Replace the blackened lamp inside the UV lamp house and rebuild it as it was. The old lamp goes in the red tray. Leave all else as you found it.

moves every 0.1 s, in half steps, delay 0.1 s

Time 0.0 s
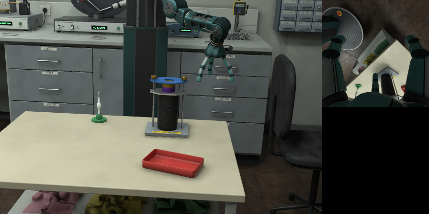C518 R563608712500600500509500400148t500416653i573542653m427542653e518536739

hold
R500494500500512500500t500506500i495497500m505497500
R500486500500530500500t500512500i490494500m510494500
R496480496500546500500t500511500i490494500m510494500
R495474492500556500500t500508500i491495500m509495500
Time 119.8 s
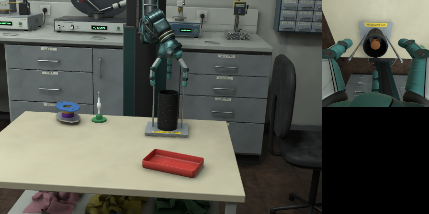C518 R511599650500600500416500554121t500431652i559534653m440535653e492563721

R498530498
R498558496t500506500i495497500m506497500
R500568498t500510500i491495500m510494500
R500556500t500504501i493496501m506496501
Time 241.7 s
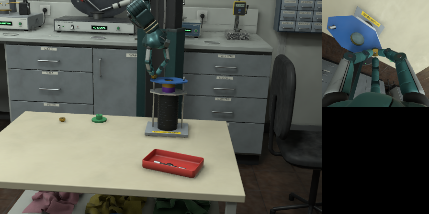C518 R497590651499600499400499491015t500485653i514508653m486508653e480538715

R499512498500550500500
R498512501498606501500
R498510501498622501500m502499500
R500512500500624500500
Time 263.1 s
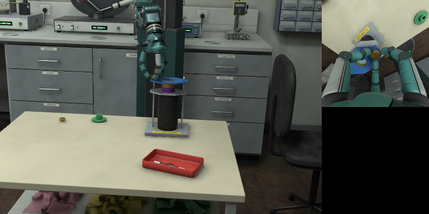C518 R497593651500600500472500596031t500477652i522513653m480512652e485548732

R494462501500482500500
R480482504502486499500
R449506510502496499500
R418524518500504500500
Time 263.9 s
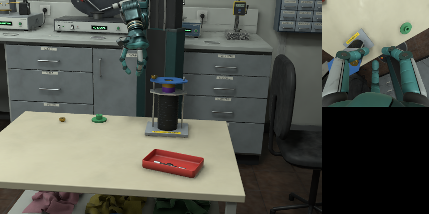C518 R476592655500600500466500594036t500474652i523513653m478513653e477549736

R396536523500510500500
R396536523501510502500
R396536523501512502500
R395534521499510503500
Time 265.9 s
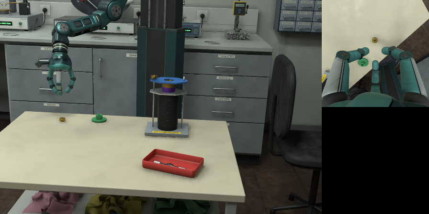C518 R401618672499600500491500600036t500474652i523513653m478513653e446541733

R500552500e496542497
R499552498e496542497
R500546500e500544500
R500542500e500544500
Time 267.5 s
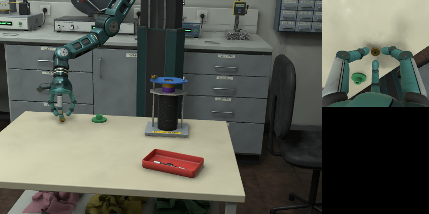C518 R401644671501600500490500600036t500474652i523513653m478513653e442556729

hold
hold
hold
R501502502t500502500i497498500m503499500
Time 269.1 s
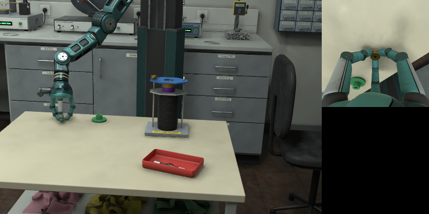C518 R402647672500600500490500600019t500482652i515509652m485509652e440554727

R516450496500496500500
R532454491500488500500
R557450482500476500500
R577444473500466500500
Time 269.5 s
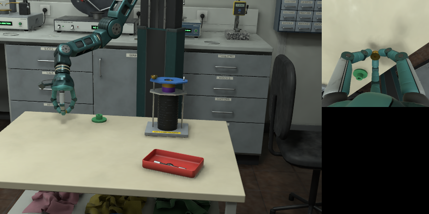C518 R405638671500600500486500599019t500482652i515509652m485509652e447560732

R588442469500462500500
R588440469500462500500
R586440470502462499500
R586440470502462499500
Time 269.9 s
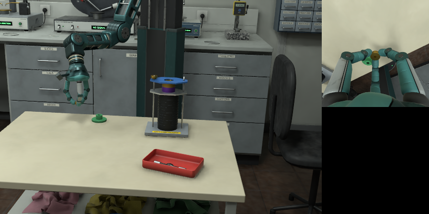C518 R422626665499600499462500592019t500482652i515509652m485509652e456564734

R588440469499462498500
R588440469499462498500
R588440469502462499500
R588440469502462499500
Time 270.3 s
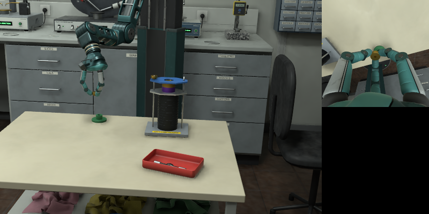C518 R440613659500600499438500578019t500482652i515509652m485509652e461565730

R588440469499462498500
R586440470499462498500
R586440470502462499500
R588440469502462499500
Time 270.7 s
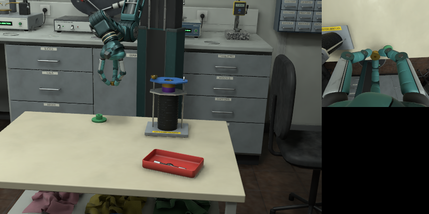C518 R459601652500600499418500558019t500482652i515509652m485509652e466562723

R589442471500460500500
R591446475499456498500
R597452481501458497500
R602462487502460499500
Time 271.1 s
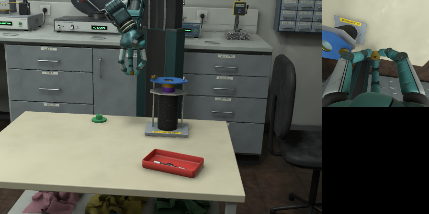C518 R478589646499600500405500531019t500482652i515509652m485509652e472556713

R605474496500464500500i484492491
R608484504500466500500i484492491
R609492511499464498500i484492491
R608496513499462498500i484492491m517490490
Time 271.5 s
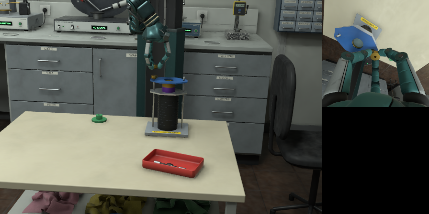C518 R500582645499600500400499504019t500482652i515509652m485509652e482551707

R604500514500460500500i484492491
R591506511500460500500i484492491
R562522509502462499500i484492491
R532530505501466497500i484492491
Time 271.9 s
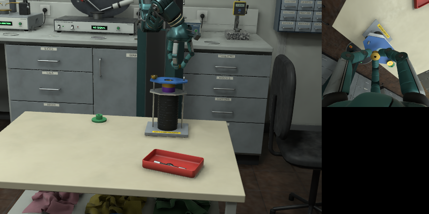C518 R521583648499600500403499476019t500482652i515509652m485509652e493548705

R511524503499480498500i484493491
R502508499499492498500i484493491
Ri484493491
Ri484493492
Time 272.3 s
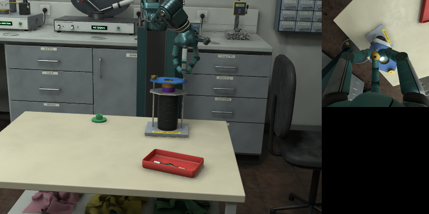C518 R526587649500600500408500460019t500482652i515509652m485509652e495546704

R500502500500502500500i484493492
R498512501500504500500i484493492
R497524499501506502500i484493492
R497526499i484493492
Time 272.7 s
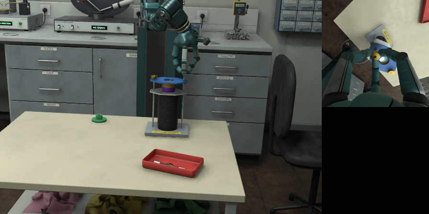C518 R526588648500600500408500461019t500482652i515509652m485509652e495547704

R500520500500502500500i484493492
R500516500i484493491
R500516500i483493491
R500510500i483493491
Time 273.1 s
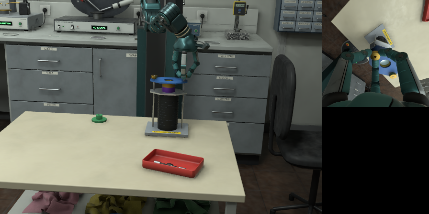C518 R526593648500600500407500463019t500482652i515509652m485509652e495548705

R498504501500506500500i484493491
R497504499500538500500i484493492
R497504499500572500500i484493492
R498504501500590500500i484493492
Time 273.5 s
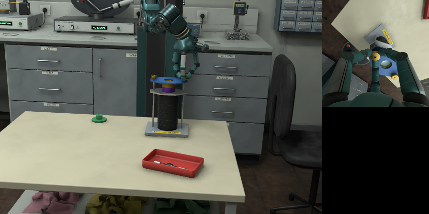C518 R526593648500600500404500473019t500482652i515509652m485509652e494549706

R498504501500592500500i484493492
R498504501500594500500i484493492
R498504501500594500500i484493492
R498504501500594500500i484494492
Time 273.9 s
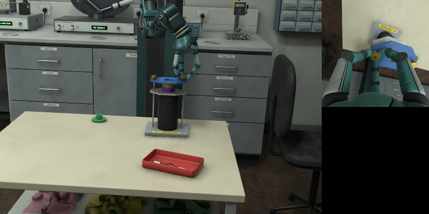C518 R526593648500600500407500537019t500482652i515509652m485509652e494557715

R500504500498588501500i484494492
R500504500498556501500i484494492
R500502500500522500500i484494492
Ri484494492
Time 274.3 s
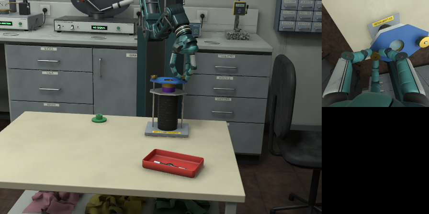C518 R526593648500600500441500581019t500482652i515509652m485509652e496560721

Ri484494492
Rt500509496i488495494m513493493
Rt500503499i496498498m505497498
Rt500499500i501500500m499500500
R498500501t500499500
Rt500498500i501501500m499501500
R500498500t500498500i502501500m498501500
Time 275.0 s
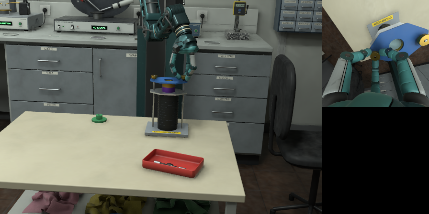C518 R526593648500600500442500582022t500480653i516509652m483510652e496560721

R500490500t500497500i503502500m497502500
R500480500
R502474499i503502500m498501500
R502482499
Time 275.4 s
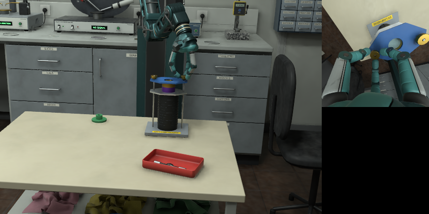C518 R525591648500600500442500582028t500477653i519511652m480511652e496560720

R500492500
hold
hold
R500500500500472500500t500503500i498499500m502499500
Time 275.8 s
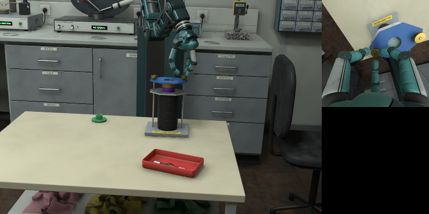C518 R526589648500600500442500582031t500476653i521512652m480512652e496559719

R500500500500444500500t500505500i496498500m504497500
R499500498500430500500t500505500
R499500498500428500500t500505500i496498500m505497500
R500500500500428500500t500504500i496498500m504498500
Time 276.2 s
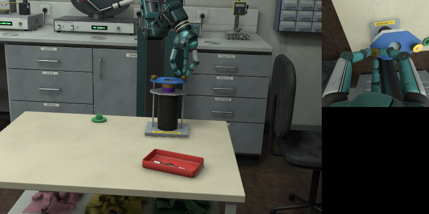C518 R526589648500600500419500559023t500481653i518510652m483510653e495558717

R500500500500430500500i496498500
R500500500500430500500t500507497i492496496m508495496
R499498498500434500500t500501500i498499500m501500500
R500500500502458499500
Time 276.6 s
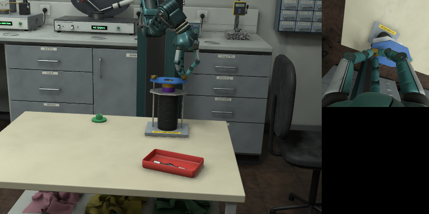C518 R526589648500600500401500511012t500486652i513507651m488507652e494554711

R500500500502484499500t500497501
hold
hold
hold
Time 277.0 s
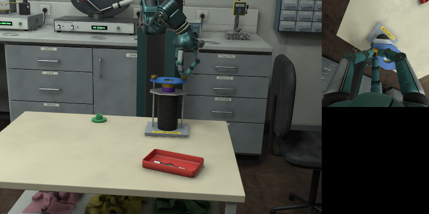C518 R526589648500600500400500492013t500485652i513507652m487507652e494551708

hold
R500510500500466500500
R500516500500446500500
R500514500500502500500
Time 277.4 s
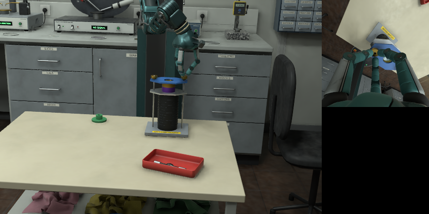C518 R526590648500600500401500484013t500485652i513507652m487507652e494550707

R500512500500576500500
R500512500500616500500
R500512500500624500500i501501501
R500510500500626500500
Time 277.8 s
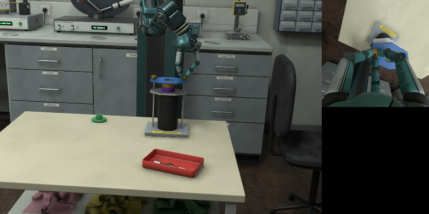C518 R525590648500600500402500517013t500485652i513507652m487508652e494554712

R502506499500610500500
R502498499498528501500
R501492497498436501500t500500501
R498492497500388500500
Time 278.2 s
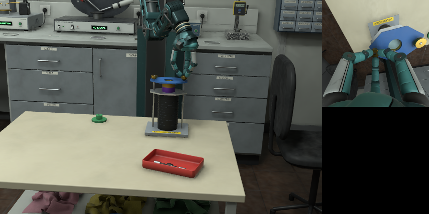C518 R526590649499600501430499571014t500485652i514508653m487508652e496559719

R499496498501378497500
R499506498499376498500
R500512500499394498500
R502512499500476500500
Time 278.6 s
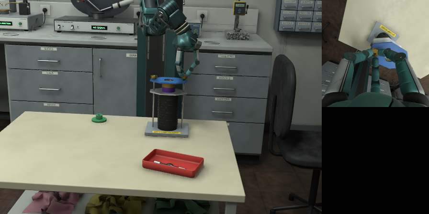C518 R525590648499600500400499495014t500484653i514508653m487508653e494552709

R500512500501566502500t500500499
R499512503500614500500
R499512503500626500500t500499500i499500499
R500508500500628500500
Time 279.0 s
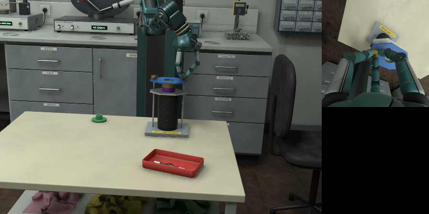C518 R525591648499600500401499517014t500485652i514508653m487508652e494554712

R502504499500612500500
R502498499497528499500
R501490497498438501500
R498490497500390500500t500500501
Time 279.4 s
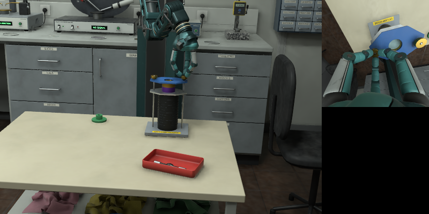C518 R526590649500600501430499571014t500485652i514508652m487508653e496559719

R498496497499378498500
R499506498499376498500
R502514499499392498500
R502512499499476498500
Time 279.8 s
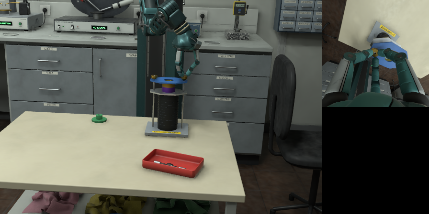C518 R525590648499600500400499495014t500485653i513508652m487508653e494552709

R500512500500566500500t500499500
R498512501501614502500
R498512501500626500500i500500501
R500510500500628500500t500499501
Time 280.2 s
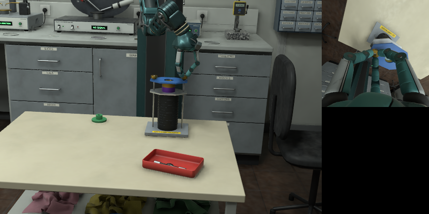C518 R526591648500600500401500516013t500485652i513508652m487508652e494554712

R500506500500610500500t500498501
R500498500498528501500
R500492500498438501500
R499492498500390500500
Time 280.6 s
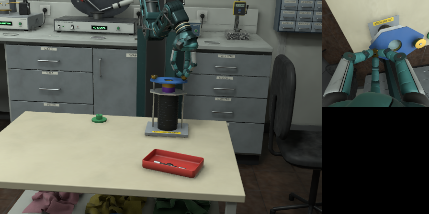C518 R526590649500600501429499571014t500485652i513508653m487508653e495559718

R501496497499378498500
R501506497499378498500t500501500
R501514497499394498500
R502512499499476498500
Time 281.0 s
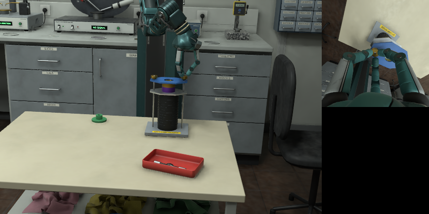C518 R525590649499600500400499495015t500484653i513508653m487508653e494552709

R500512500500566500500i500500499
R498512501501614502500
R498512501500626500500
R500510500500628500500
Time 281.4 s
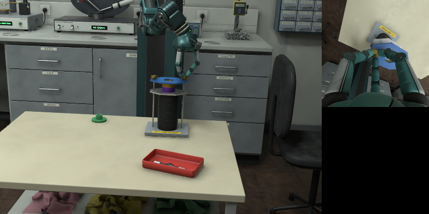C518 R526591648499600500401499517014t500485652i514508652m486508653e494554712

R500506500500610500500
R499498498498528501500
R497492499498438501500i499499500
R497492499500390500500t500499500
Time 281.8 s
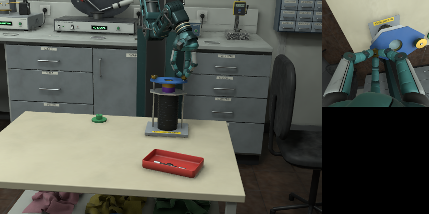C518 R526590649500600501430499571014t500485652i514508652m486508653e496559718

R499496498499378498500
R501504497499376498500
R501512497499392498500
R502512499499476498500t500501500
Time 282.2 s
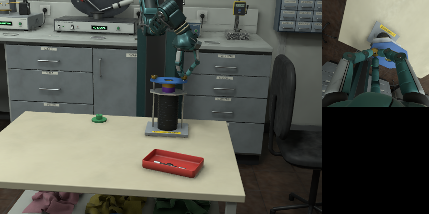C518 R525590649499600500400499495014t500484652i513508652m487508653e494552709

R500512500500566500500
R500512500501614502500
R500512500500626500500
R500510500500628500500
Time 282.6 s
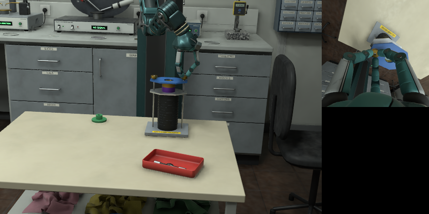C518 R526591649499600500401499516014t500485652i513508652m486508652e494554712

R500508500498620501500
R501506497498578501500t500499501
R499506498497532499500
Rm501499500
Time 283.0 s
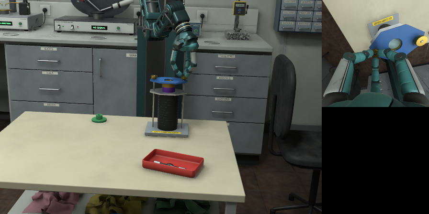C518 R526591649500600501440499580014t500485652i513508652m486508653e496559719

hold
R499506498498494501500
R499498498501454502500
R499492498501408502500t500498501
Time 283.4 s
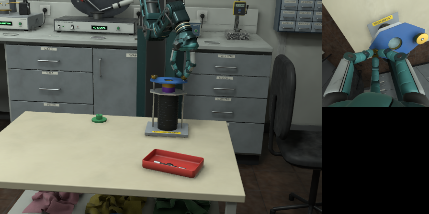C518 R526591649500600500440500580014t500485652i513508652m486508653e496560720

R499492498500382500500
R499496498499378498500t500500499
R499506498499378498500t500501499
R501514497499394498500m499500500
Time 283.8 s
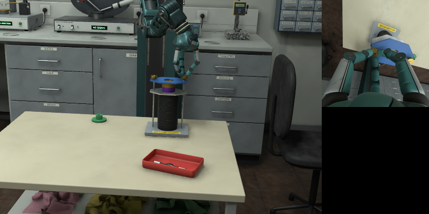C518 R525590649499600500402499517014t500484653i513508652m487507653e494554712

R502514499501476497500
R500512500500566500500
R500512500501614502500
R500512500500626500500t500499501
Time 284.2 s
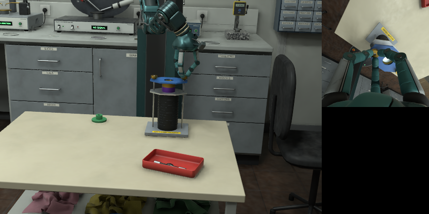C518 R526591648500600500400500496013t500485652i513507652m486508652e494552709

R500510500500626500500i501500501
R500506500498610501500
R502498499498528501500
R500492500500438500500
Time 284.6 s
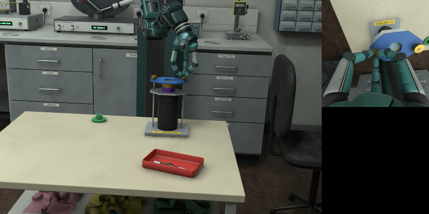C518 R526591649500600501430499571014t500485652i513508652m486508652e496559718

R499492498499390498500t500499501
R498496497499378498500
R501506497499376498500t500501500
R501512497499394498500t500501499
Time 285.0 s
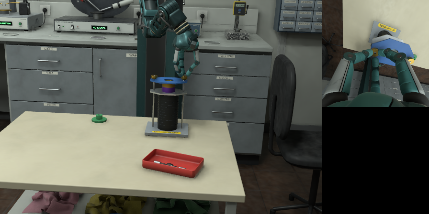C518 R525590649499600501401499517015t500484653i514508653m486508653e494554712

R502514499499476498500
R500512500500566500500i499500499
R498512501501614502500
R499512503500626500500
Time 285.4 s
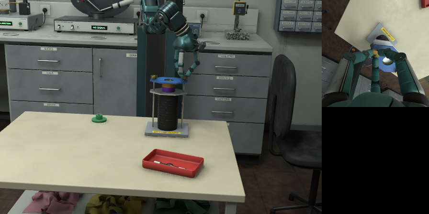C518 R526591648500600500400500495014t500485652i514508653m486508652e494552709

R501510502500628500500t500499501
R500506500500612500500m501500500
R500498500498528501500i499499500
R500490500498438501500
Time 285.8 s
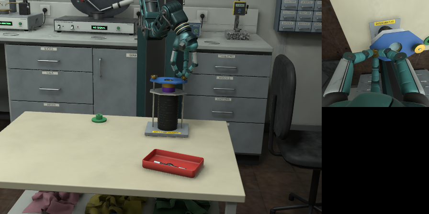C518 R526591649500600501430499572014t500485652i514508652m486508652e495559718

R499492498500390500500
R500496496499378498500
R501506497499376498500
R502514499499392498500
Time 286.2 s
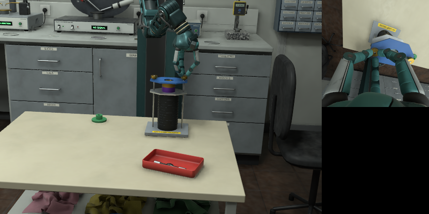C518 R525590649499600501402499518014t500484653i513507652m487507652e494554712

R502514499499476498500
R500512500500566500500
R498512501501614502500i501500500
R500512500500626500500
